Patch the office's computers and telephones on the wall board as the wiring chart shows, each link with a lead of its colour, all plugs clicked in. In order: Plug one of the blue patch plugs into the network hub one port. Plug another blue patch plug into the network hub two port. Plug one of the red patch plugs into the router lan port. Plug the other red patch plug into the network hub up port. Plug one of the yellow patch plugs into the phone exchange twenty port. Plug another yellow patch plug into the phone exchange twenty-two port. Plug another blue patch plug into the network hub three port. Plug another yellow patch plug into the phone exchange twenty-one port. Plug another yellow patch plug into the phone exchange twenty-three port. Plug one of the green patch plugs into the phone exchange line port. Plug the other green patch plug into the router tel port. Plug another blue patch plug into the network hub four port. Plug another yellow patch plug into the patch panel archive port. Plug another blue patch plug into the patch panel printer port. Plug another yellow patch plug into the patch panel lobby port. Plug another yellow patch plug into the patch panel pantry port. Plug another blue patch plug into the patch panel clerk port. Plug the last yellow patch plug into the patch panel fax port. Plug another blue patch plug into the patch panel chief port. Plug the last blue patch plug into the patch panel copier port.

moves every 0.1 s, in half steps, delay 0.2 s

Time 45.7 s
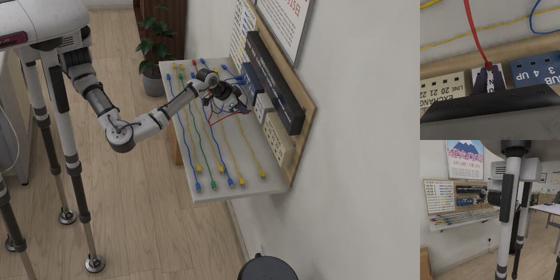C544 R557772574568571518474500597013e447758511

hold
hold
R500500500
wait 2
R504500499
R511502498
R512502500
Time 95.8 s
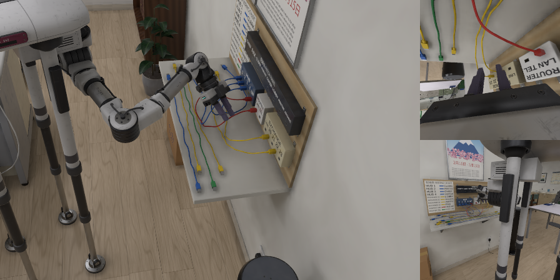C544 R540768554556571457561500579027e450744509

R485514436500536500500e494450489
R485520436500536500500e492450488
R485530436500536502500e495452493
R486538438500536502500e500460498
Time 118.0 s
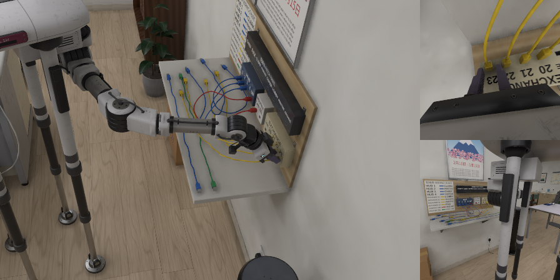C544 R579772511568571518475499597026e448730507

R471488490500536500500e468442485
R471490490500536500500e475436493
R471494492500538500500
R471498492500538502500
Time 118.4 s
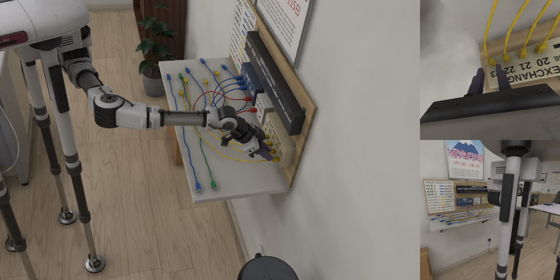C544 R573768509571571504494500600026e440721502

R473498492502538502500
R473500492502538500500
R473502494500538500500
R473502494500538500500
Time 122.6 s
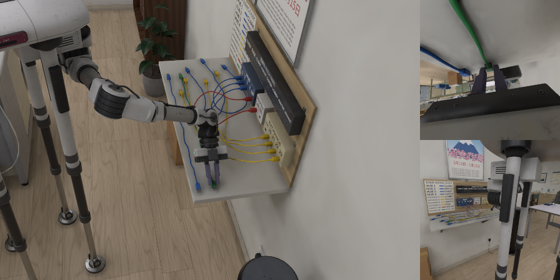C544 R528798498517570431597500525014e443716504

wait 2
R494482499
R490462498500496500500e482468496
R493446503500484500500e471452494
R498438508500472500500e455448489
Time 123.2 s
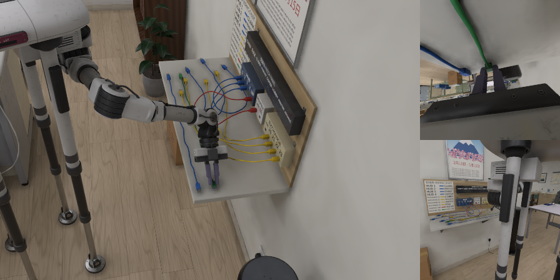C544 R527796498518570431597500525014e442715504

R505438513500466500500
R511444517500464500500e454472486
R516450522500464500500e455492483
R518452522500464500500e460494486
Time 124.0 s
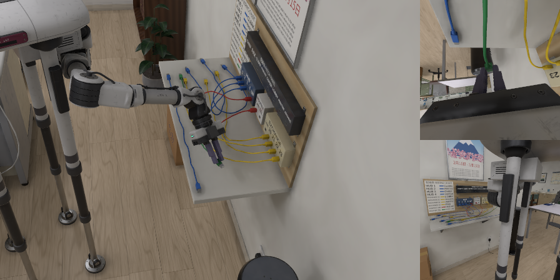C544 R531773504546571446576500565014e426703499

R529474537500464498500
R529478537500464498500
R529484539500464500500e496496499
R530488541502464500500e502494502
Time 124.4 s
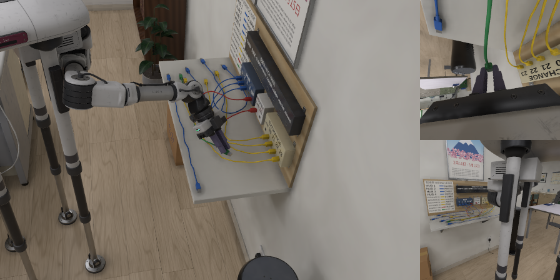C544 R536766512559571460556500583014e422703498

R532494543502462500500
R532498543500462500500
R532502545500464500500
R534506546500464500500e520508504
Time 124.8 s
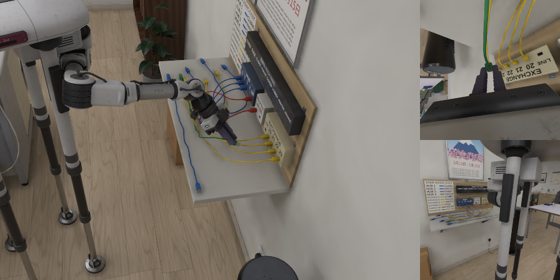C544 R543764520567571478531500595013e422703498

R534510546500464498500e522510504
R534512546500464498500
R535518548500464500500
R539520549500464500500
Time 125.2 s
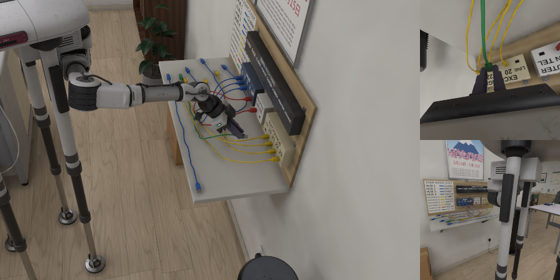C544 R550765530571571497504500600013e426705498

R543522548500470500500e543534511
R544524546500480500500e548530516
R539522537500490500500e545518519
R530516524
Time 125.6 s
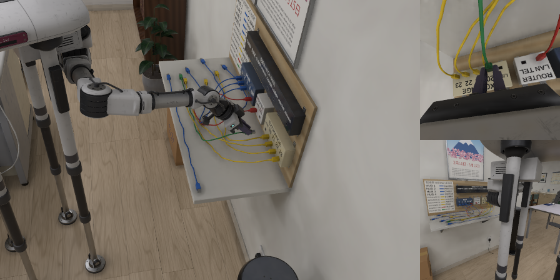C544 R558769541569571515479500598013e434712500

R516508513
hold
hold
hold
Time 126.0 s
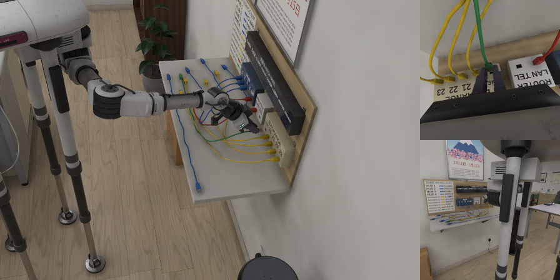C544 R565773547568571518475500597013e441715503

R502500500
R506498501
R510498502
R512498502
R512500502
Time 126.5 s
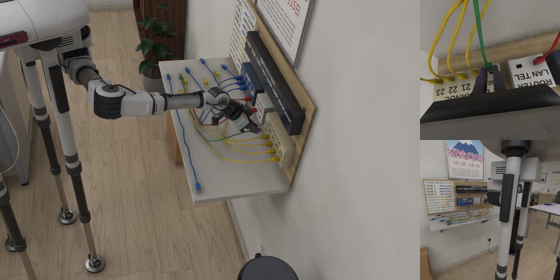C544 R565773547568571518475500597013e442715504

R510500502
R510500502
R510500502
R512500502
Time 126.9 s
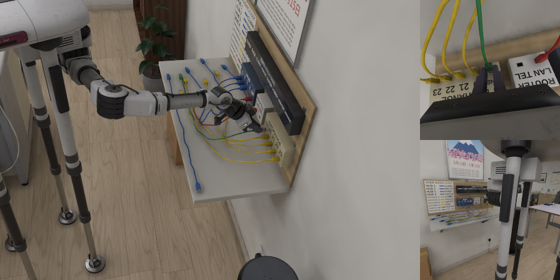C544 R568773547568571518475500597013e444716505

R512500502
R514500503
R514500503
R515500505
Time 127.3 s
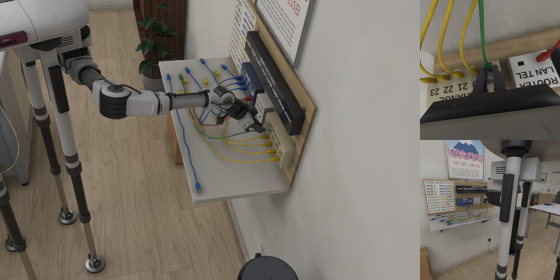C544 R570773548568571518475500597013e445717506

R517500506
R519500506
hold
R510500502
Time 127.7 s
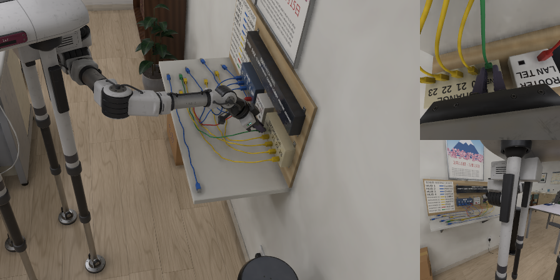C544 R571773548568572517475500597013e447717507

R506500501
R502500500
R498500500
R496500499
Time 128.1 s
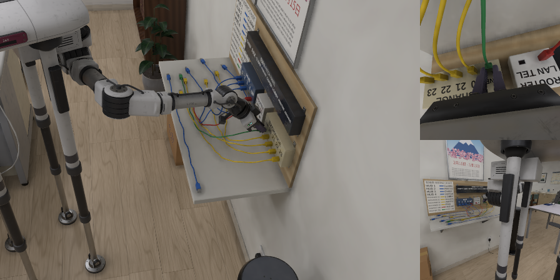C544 R571773548568572517475500597013e447717507

Re498494500
hold
hold
hold
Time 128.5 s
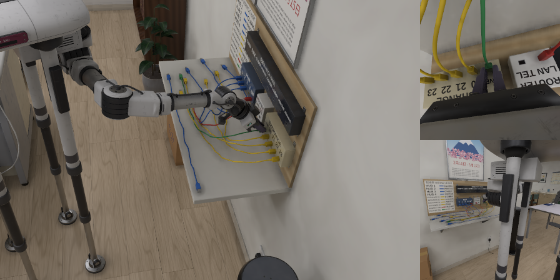C544 R571773548569571518475500597013e446717506

R496500499500500500513
hold
hold
hold
hold
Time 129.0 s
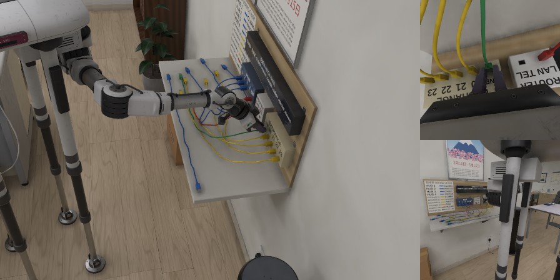C544 R571773548569570518475500597023e446717506

hold
R486486499
R469474502
R449468518
R438472542500498502500e466458489
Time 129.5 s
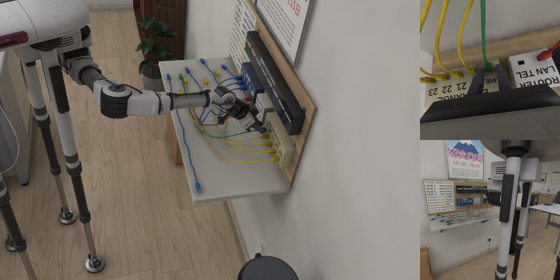C544 R570772548569570518475500597026e445716506

R435484566500486502500e473468492
R436494585500476500500e477486491
R436502593502468500500e485500493
R438502592500464500500e491506494
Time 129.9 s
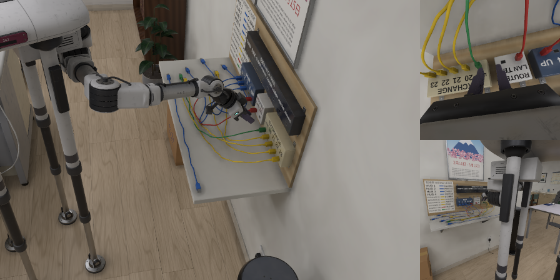C544 R558766556568571520471500596026e438709503

R443500588500460500500e497512495
R446502585500460500500e503520496
R447502581500462500500e507526497
R447500579502462500500e509530498
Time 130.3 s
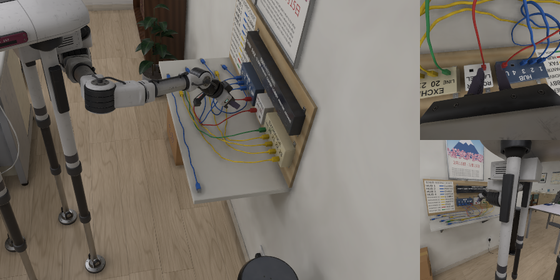C544 R544766576561571537448500585026e435709502

R448502575502460502500e512528500
R448502573500460502500
R450502574500462500500
R451502572500462500500e523532507
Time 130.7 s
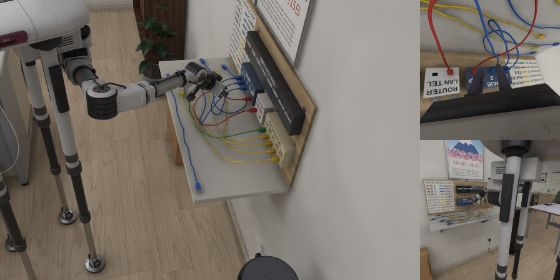C544 R533766593547571553426500567026e437715501

R449504571500462500500e530528514
R449504571500462500500e530528514
R449504571502462500500e536528522
R447504571500462500500e538524524
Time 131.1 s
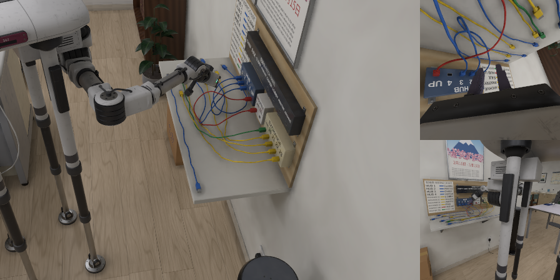C544 R521767608531571564410500544026e442721503

R446508573500462500500e539526526
R446510575500462500500e546526534
R444512576500462500500e548526536
R441516578500462500500e550520543
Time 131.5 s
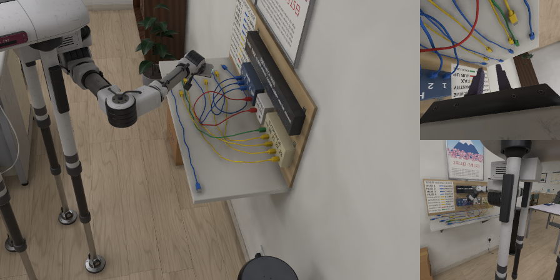C544 R510768624512571570401500516026e450727508

R441530578500464502500e550530547
R446538577500466502500e552532557
R454554566502474500500e541536551
R465566552502484500500e528536541
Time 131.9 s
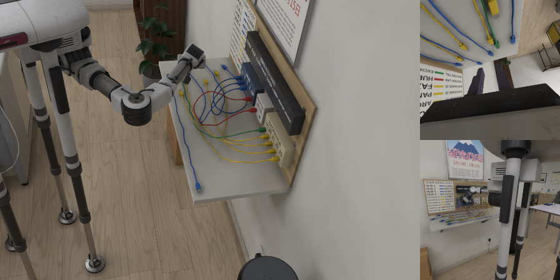C544 R497772641492571570401500488026e461732518

R481564535e517532526
R492548519500498500500e508520512
R496528507
R500508502
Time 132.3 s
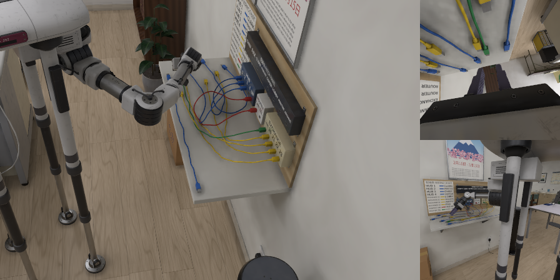C544 R489785653481570569403499475026e468739527

hold
hold
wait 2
R501504504
R501506506500502500500
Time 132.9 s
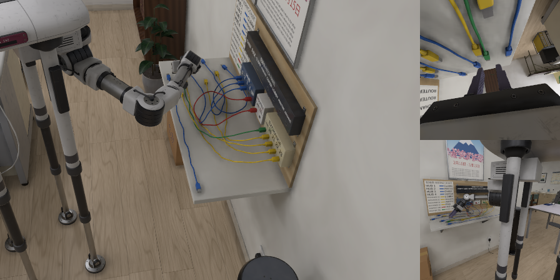C544 R489788653481570569403499474026e468741528

R500508508
R500508508500502498500
R500508510
R498508508
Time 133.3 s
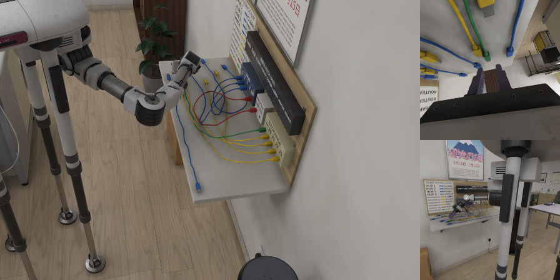C544 R489790655482570569403499475026e469741528

R501508506
R501510504
R499510506498502500500
R499510506
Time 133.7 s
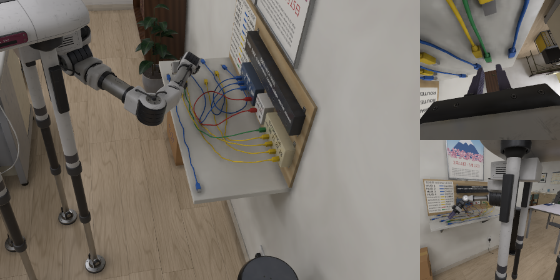C544 R489791656483570569403500476026e470742530

R499510506
R501512504
R501510504
R499510504
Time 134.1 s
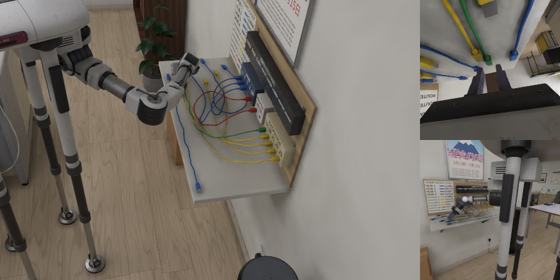C544 R489794658484571568403500477026e470742531

R500510502
R500512500
R500512500
hold
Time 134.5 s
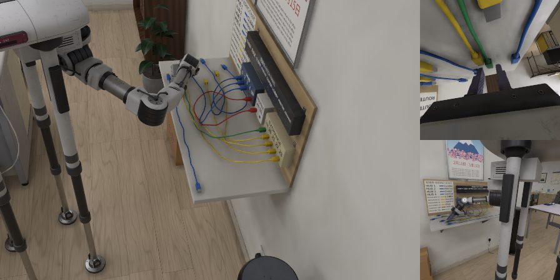C544 R489796658484571569403500477026e471744532

hold
R500500500500500500473
hold
hold
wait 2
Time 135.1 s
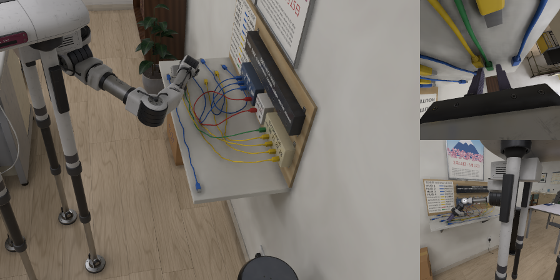C544 R489797658484571569403500477026e471745532

hold
hold
hold
R495484497e499482494
R491462494500502500500
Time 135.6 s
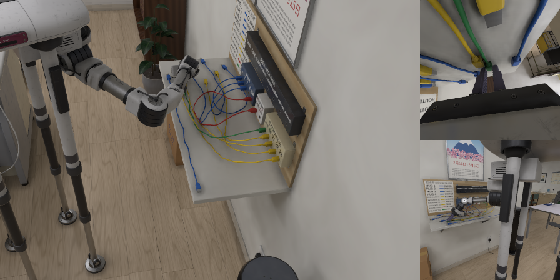C544 R489797658484571569403500477013e471745532

R493440486500508500500
R499426475500514500500
R512420462500524500500e472438456
R527422450500532500500
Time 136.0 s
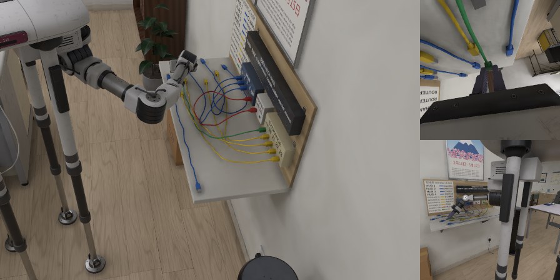C544 R487788656487571569402500481013e470739529

R539434441500534500500
R546448436500534500500e453454452
R551462433502536500500e452456457
R551470433502536500500e451462459
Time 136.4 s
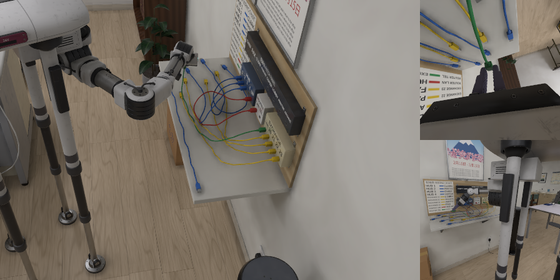C544 R494772645503571570400500504013e462727519

R551478431500536500500e454466466
R551484431500536500500e455464470
R551488433500538500500e458466475
R551490433500538500500e463470480
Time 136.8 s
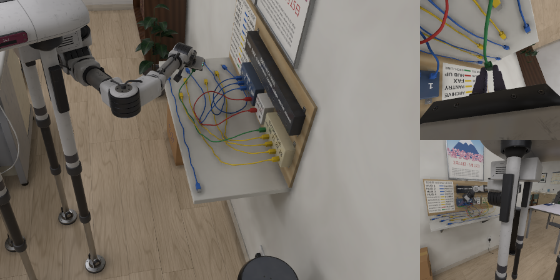C544 R505766630522571567405500531013e452718510

R551492431500536500500e465472483
R551494431500536500500
R549498430500536500500
R549498428498536500500
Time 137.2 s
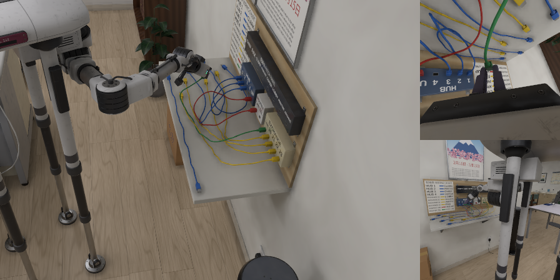C544 R517764615539570559417500556014e444712506

R552498427498538500500e481480494
R552500425500538500500e483482494
R552502425500536498500e487492495
R553504421500536498500e491500496
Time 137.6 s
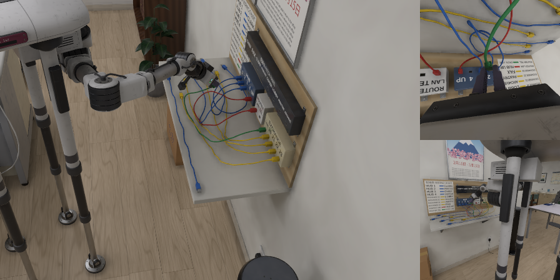C544 R527764599554571546435500576014e438708504

R556506417500536500500e496504497
R558508414500538500500e500506498
R562514415500536500500e510512502
R567520422500532500500e519518506
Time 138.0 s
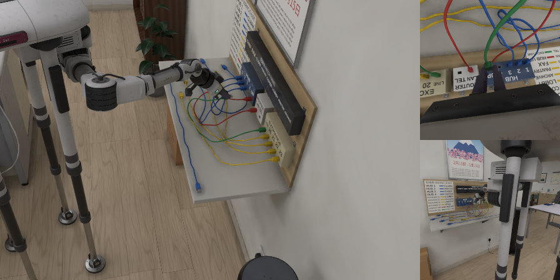C544 R539765582564570530458500591014e436707503

R570524439500518500500e527520510
R566528456
R554522474
R540516486
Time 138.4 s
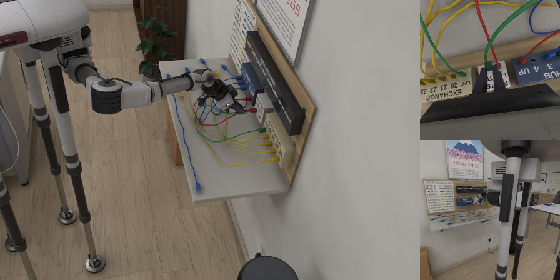C544 R554769567568571518475499597014e440711504

R520508494
R506502499
hold
hold
